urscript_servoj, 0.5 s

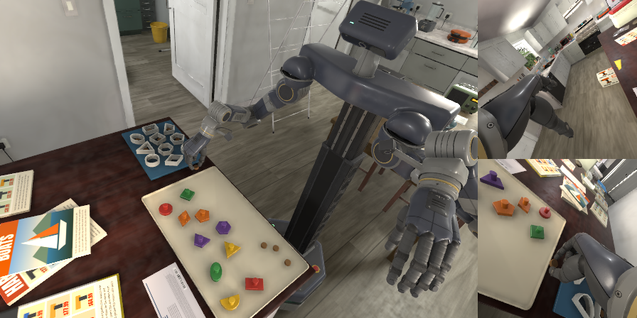R joints 79 39 -74 114 34 -83 14, 456 -299 66, -1 1 -100, 100 -1 -1, 8, tips 15 30 125, 15 63 126, 6 44 72, -10 40 64, -21 39 58. L joints 75 93 -45 109 59 -90 43, 489 381 409, 40 15 -91, -85 -31 -42, 96, tips 15 12 123, 21 -106 124, 4 -106 125, -13 -107 122, -28 -104 102. Torso joints 657. Base. Camera 880 356 821, -53 -52 -67, -77 63 12
servoj([1.3715, 0.6794, -1.2924, 1.9838, 0.5956, -1.4464, 0.2500]) # right
rq_move(234) # right
set_thumb([0.015, 0.030, 0.125]) # right
set_index([0.015, 0.063, 0.126]) # right
set_middle([0.006, 0.044, 0.072]) # right
set_ring([-0.010, 0.040, 0.064]) # right
set_little([-0.021, 0.039, 0.058]) # right
servoj([1.3020, 1.6279, -0.7885, 1.8964, 1.0347, -1.5720, 0.7461]) # left
rq_move(0) # left
set_thumb([0.015, 0.012, 0.123]) # left
set_index([0.021, -0.106, 0.124]) # left
set_middle([0.004, -0.106, 0.125]) # left
set_ring([-0.013, -0.107, 0.122]) # left
set_little([-0.028, -0.104, 0.102]) # left
set_torso([0.657])
set_base([0.000, 0.000, 0.0000])

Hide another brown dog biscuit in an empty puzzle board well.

servoj([1.4030, 0.8122, -1.1272, 1.6906, 0.6678, -1.3665, 0.1980]) # right
rq_move(255) # right
set_thumb([0.015, 0.033, 0.124]) # right
set_index([0.015, 0.061, 0.126]) # right
set_middle([0.006, 0.043, 0.072]) # right
servoj([1.3018, 1.6294, -0.7874, 1.8951, 1.0356, -1.5728, 0.7457]) # left
set_base([0.000, 0.000, 0.0003])
